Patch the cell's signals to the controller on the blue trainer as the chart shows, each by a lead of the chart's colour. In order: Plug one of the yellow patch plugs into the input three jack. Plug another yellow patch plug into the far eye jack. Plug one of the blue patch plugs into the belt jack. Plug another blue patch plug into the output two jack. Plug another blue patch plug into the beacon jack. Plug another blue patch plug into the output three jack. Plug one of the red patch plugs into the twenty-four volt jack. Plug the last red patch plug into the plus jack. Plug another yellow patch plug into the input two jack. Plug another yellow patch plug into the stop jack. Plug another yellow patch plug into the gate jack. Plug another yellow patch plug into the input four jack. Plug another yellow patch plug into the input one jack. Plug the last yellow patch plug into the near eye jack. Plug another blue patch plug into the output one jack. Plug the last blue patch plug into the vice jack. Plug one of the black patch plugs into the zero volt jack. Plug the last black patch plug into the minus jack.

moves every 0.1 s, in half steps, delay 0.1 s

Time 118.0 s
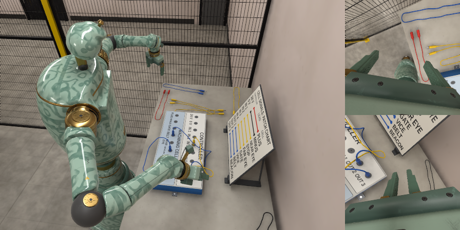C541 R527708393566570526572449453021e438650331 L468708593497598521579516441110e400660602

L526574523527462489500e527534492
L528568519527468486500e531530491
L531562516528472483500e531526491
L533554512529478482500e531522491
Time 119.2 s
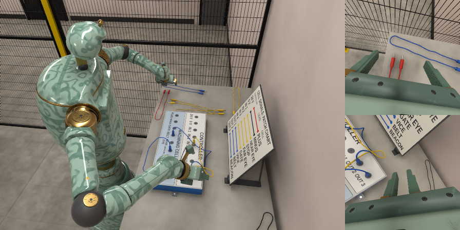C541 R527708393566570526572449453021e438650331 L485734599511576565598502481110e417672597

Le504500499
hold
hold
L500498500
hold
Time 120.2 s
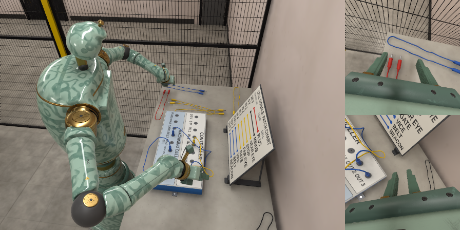C541 R527708393566570526572449453021e438650331 L486734599513574566598500481070e418672597

L499498498500500500481
hold
hold
L498504501
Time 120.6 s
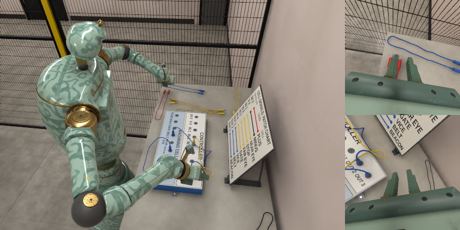C541 R527708393566570526572449453021e438650331 L486734599513574566598500481021e418672597

L500518500
L500532497
L500540497
L500544497
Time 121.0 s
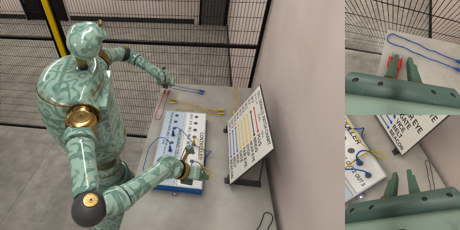C541 R527708393566570526572449453021e438650331 L486740598513574566598500481021e419675596

L500548497
L500546497500502500500
L499536498
L499524498
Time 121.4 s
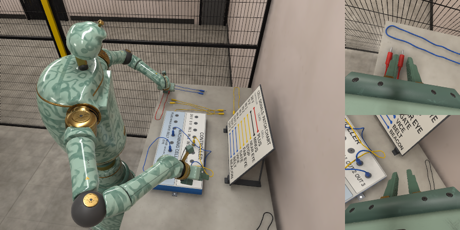C541 R527708393566570526572449453021e438650331 L486749598513574566598501480021e420679593

L498516501
L498510501
L500506500
hold
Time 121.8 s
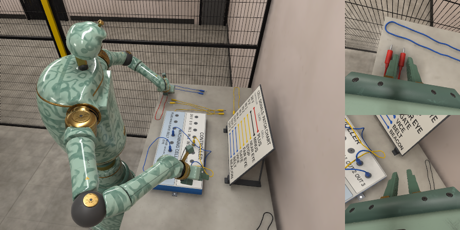C541 R527708393566570526572449453021e438650331 L486751598513574566598500480021e421680593

hold
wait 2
L500502500499500498479
hold
hold
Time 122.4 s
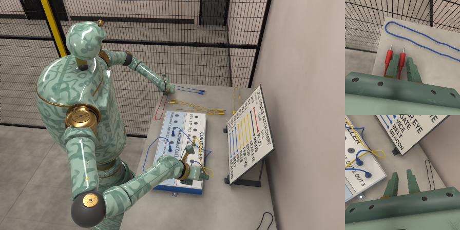C541 R527708393566570526572449453021e438650331 L486751598513574566598500480020e421680593

hold
hold
hold
L505482491497500500500
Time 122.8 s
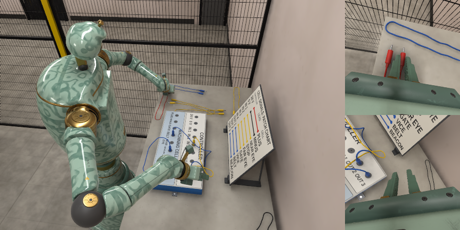C541 R527708393566570526572449453021e438650331 L486751598513574566598500480011e420680593

L514464476493498498500
L532464444478490497500
L547480411459484497500e543502484
L556486397448482495500
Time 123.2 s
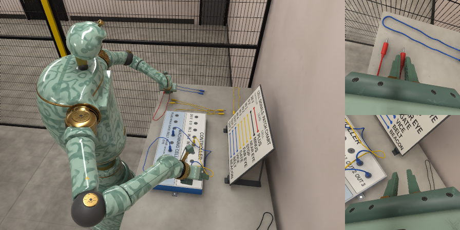C541 R527708393566570526572449453021e438650331 L491746589512581557599496485011e423680592

L556484397444482494500
L554480401444482494500
L552474405443482492500
L551470406441484493500
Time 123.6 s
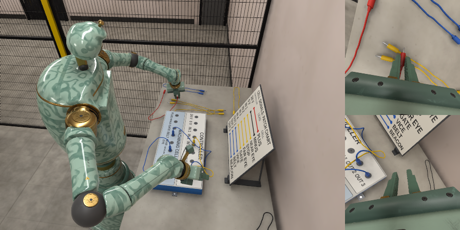C541 R527708393566570526572449453021e438650331 L504742565510598518599489504011e433681587

L551464406441484493500
L550448409443484492500
L547432411441484490500
L546432413440486492500
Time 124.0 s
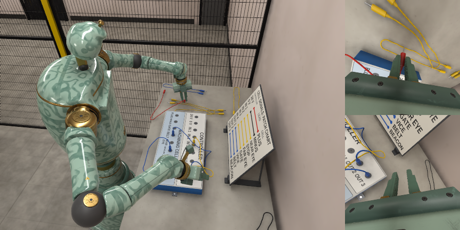C541 R527708393566570526572449453021e438650331 L513733548514597482598489518011e437681585

L547442414440486492500
L548466413441486493500
L547490417444486494500
L539514430454488493500
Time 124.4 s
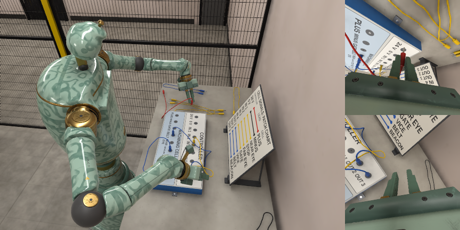C541 R527708393566570526572449453021e438650331 L524724527523578441594497533011e442686578

L529528449468492495500
L514522473483494495500
hold
hold
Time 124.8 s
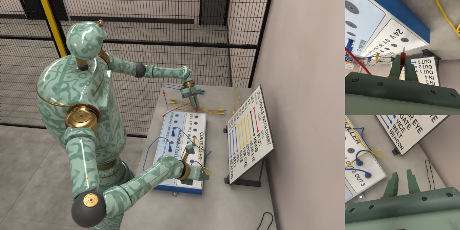C541 R527708393566570526572449453021e438650331 L528728520528567431593500537012e442691573

L500500500
hold
L499500498
L499504496498500501500
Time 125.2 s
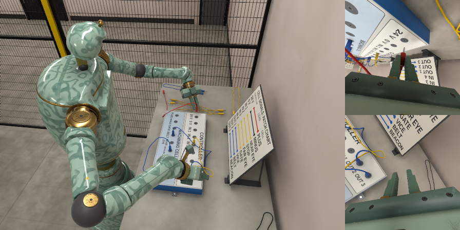C541 R527708393566570526572449453021e438650331 L528728520528567431593499537012e442691573

L501510494
L499518493
L501522494498500501500
L500518497
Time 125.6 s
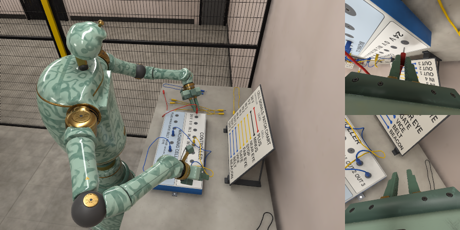C541 R527708393566570526572449453021e438650331 L528731519527567431593500537012e442692572

L499512498
L499510498
L500510500
L500510500
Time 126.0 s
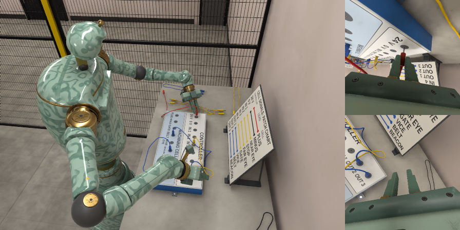C541 R527708393566570526572449453021e438650331 L528734519527566430593501537012e442694570

L498512501
hold
L502510499
hold
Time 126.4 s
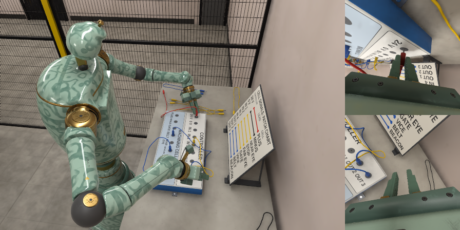C541 R527708393566570526572449453021e438650331 L528735519527566430593501537012e442694570

hold
L500508500502500499500
L500512500503500500500
L500512500
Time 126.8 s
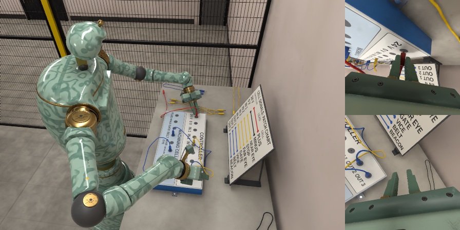C541 R527708393566570526572449453021e438650331 L528736519527567431593501537012e442694570

hold
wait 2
L500514500503500500500
L500520500504500502500
L500520500
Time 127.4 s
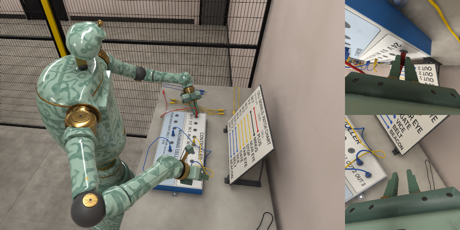C541 R527708393566570526572449453021e438650331 L528737519527567431593501537012e442694569

hold
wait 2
L500506500500500500500
L500502500
L500498500500500500500
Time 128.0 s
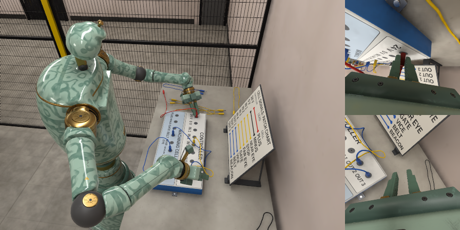C541 R527708393566570526572449453021e438650331 L528737519527567431593501537012e442695569

L500496500499500498500
L500494500
hold
hold
L500496500
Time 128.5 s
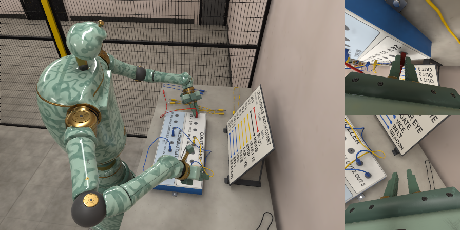C541 R527708393566570526572449453021e438650331 L528737519527567431593501537012e442695570

L500500500497500500510
hold
L500500500500500500500
hold
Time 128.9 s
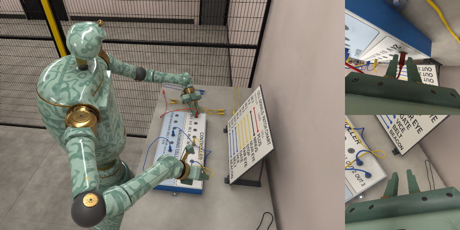C541 R527708393566570526572449453021e438650331 L528737519527566430593501537022e442695569

L498496504
L491472520
L485440535
L485408532
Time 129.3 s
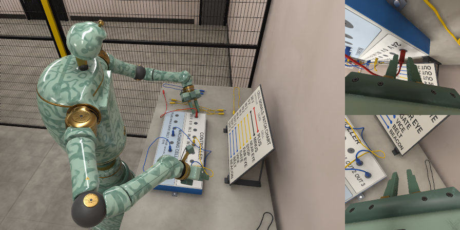C541 R527708393566570526572449453021e438650331 L527733522527567431593501537022e442694571

L489386522
L486380521
L482386532502502503500e497448535
L468406556511504504500e490446539
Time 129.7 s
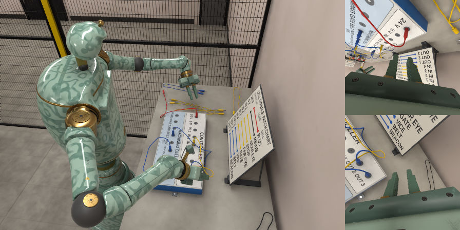C541 R527708393566570526572449453021e438650331 L525710528527567431593500537022e440684581

L454436577522506505500
L444492590532510508500
L438542595540512512500
L438572595546512512500
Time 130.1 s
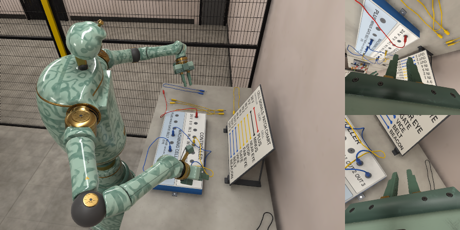C541 R527708393566570526572449453021e438650331 L515702544521580443595498532022e435673589

L438582593548512513500
L437588591552512515500
L437584591554512513500
L435566592555510515500
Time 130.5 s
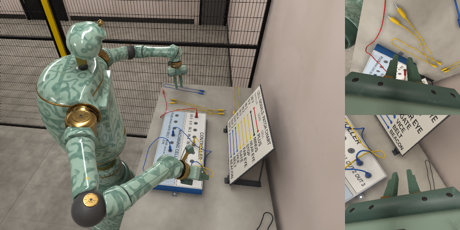C541 R527708393566570526572449453021e438650331 L502719564510596474597496523022e427671594

L434544593558510515500
L432522598561510516500
L430510599562510514500
L434524593558508512500
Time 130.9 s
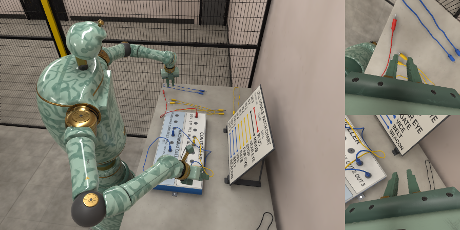C541 R527708393566570526572449453021e438650331 L488727584499599517599498514022e420668598

L439546581550506511500
L459562555532504508500
L480564529515502503500
L493542508506502501500
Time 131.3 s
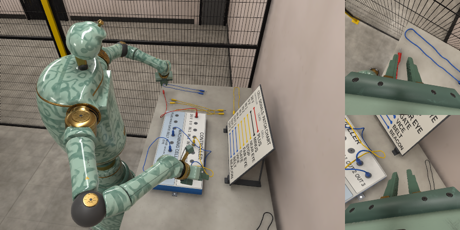C541 R527708393566570526572449453021e438650331 L478739599495589545600501510022e415669598

hold
hold
hold
L497514500502498499500
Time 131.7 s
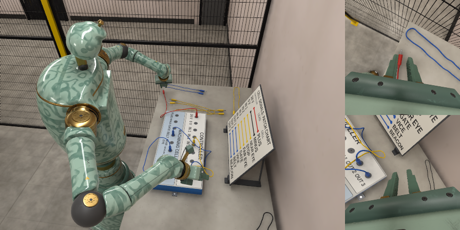C541 R527708393566570526572449453021e438650331 L478741599495588546600501509022e415670598

L496530498502496499500
L496538498502494499500
L497538500
L499532498
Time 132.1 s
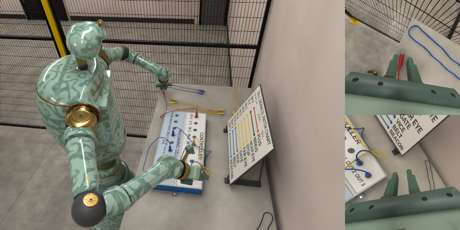C541 R527708393566570526572449453021e438650331 L477747599494588547599500513022e416673597

L500524500
L500516500
L499512498
hold
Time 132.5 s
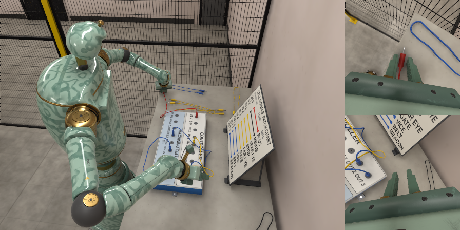C541 R527708393566570526572449453021e438650331 L477752599494588547599500513022e417676596

hold
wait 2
L499506498497500500478
hold
hold
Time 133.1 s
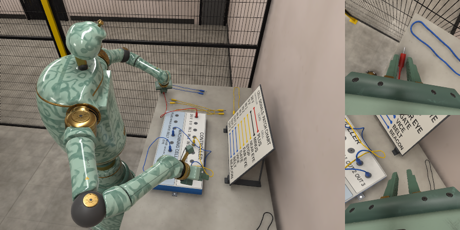C541 R527708393566570526572449453021e438650331 L477752599494588547599500513012e417676596

L501504502500500500500
hold
hold
L504484489496498498500
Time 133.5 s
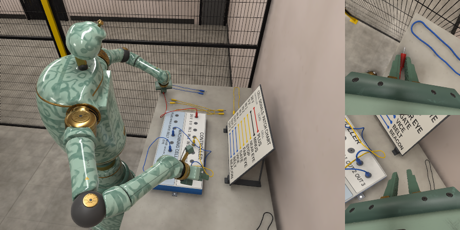C541 R527708393566570526572449453021e438650331 L477752599493588547599501513012e417676596

L509464475490498497500
L516464444471498492500
L524476415452496487500
L527484405442496485500
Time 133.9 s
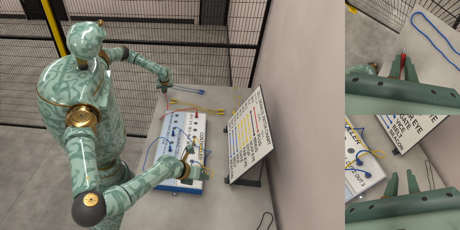C541 R527708393566570526572449453021e438650331 L480746588498596529599498515012e416673597

L529486405439494484500
L529484405438492483500
L528480406439490482500
L526464408441486480500
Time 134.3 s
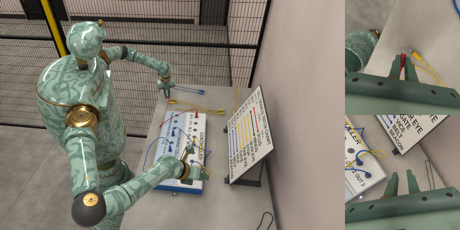C541 R527708393566570526572449453021e438650331 L486743568509599486597494522012e414672598

L526448408441484480500
L528434406441484480500e480500503
L528430406443482479500e478504502
L528434406443478479500e479510499
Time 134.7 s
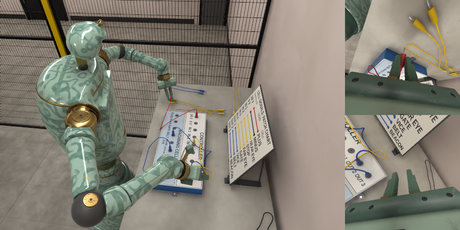C541 R527708393566570526572449453021e438650331 L491732550524585453594493535012e411671599

L528444406444474481500
L528466404445472479500
L528490409451474480500
L519524434468480485500
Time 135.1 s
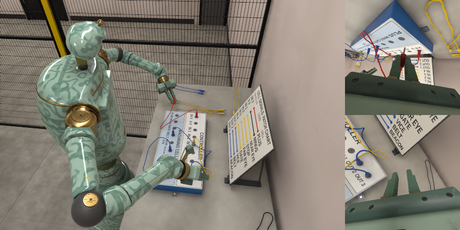C541 R527708393566570526572449453021e438650331 L497723530545557431585498553012e407676598

L510546464484488492500
L504536486
L500514497
hold
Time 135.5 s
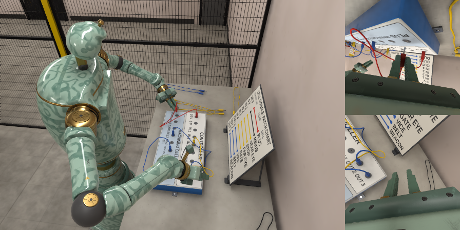C541 R527708393566570526572449453021e438650331 L499730524553547429580500560012e406686592

hold
L503508498
L505516496
L505516496
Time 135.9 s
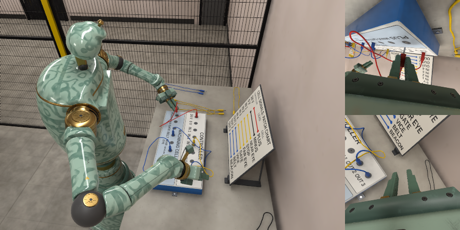C541 R527708393566570526572449453021e438650331 L499731523553547429580500560012e406687592

L502512499
L498510501
L498510501
L500510500
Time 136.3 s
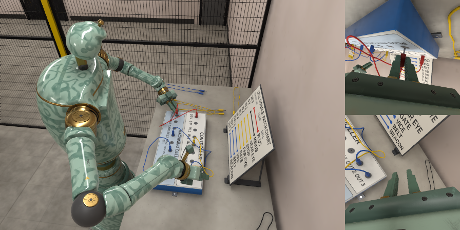C541 R527708393566570526572449453021e438650331 L499734523553547429580500560012e406689590

L500510500
L500508500
L500506500500500500500
hold
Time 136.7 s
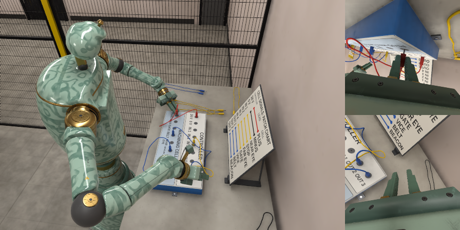C541 R527708393566570526572449453021e438650331 L499735523553546429580500560012e406690590

hold
L500514500501500502500
L500520500
L500516500501500502500
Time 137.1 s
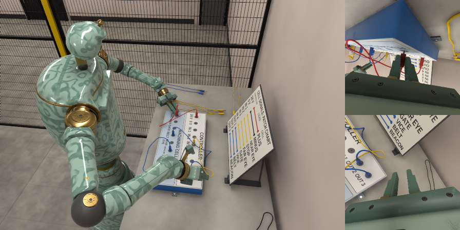C541 R527708393566570526572449453021e438650331 L499736523553546429580500560012e406691589

hold
hold
L500514500504500502500
L500518500505500503500
hold
